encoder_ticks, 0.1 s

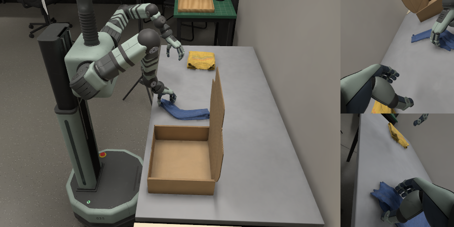R joints 126 -9 46 125 27 30 -6, 366 62 801, -1 1 -100, 78 62 -1, 61, tips 13 3 104, 18 76 105, 3 75 105, -10 74 103. L joints 147 86 54 130 69 -5 -69, 403 307 936, -1 0 -100, -90 44 1, 60, tips 13 -3 105, 17 -76 105, 4 -76 105, -11 -76 102. Torso joints 651. Base. Camera 440 -1156 1702, -3 78 -63, 100 4 0
3480,1941,2571,3470,2354,2393,1978,61,13,3,104,18,76,105,3,75,105,-10,74,103,3720,3027,2665,3528,2831,1996,1265,60,13,-3,105,17,-76,105,4,-76,105,-11,-76,102,651,0,0,2048

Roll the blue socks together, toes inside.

3480,1941,2571,3470,2354,2393,1978,60,12,3,104,18,76,105,3,76,105,-11,77,102,3720,3027,2665,3528,2831,1996,1265,60,13,-3,105,17,-76,105,4,-76,105,-11,-76,102,651,0,0,2048
